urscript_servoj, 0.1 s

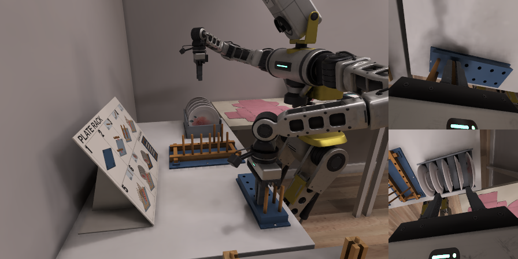R joints 110 70 -87 109 -76 108 46, 381 -330 282, 0 0 -100, -9 -100 0, 58. L joints 76 79 -93 111 -99 75 28, 366 379 47, 0 0 -100, -8 -100 0, 8. Torso joints 401. Base. Camera 627 855 447, -16 -92 -35, -98 19 -3
servoj([1.9133, 1.2224, -1.5134, 1.9007, -1.3291, 1.8859, 0.8080]) # right
rq_move(120) # right
servoj([1.3223, 1.3849, -1.6317, 1.9333, -1.7270, 1.3051, 0.4882]) # left
rq_move(237) # left
set_torso([0.401])
set_base([0.000, 0.000, 0.0000])

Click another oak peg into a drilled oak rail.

servoj([1.3796, 1.4115, -1.5746, 1.9691, -1.6747, 1.4046, 0.4834]) # left
rq_move(255) # left
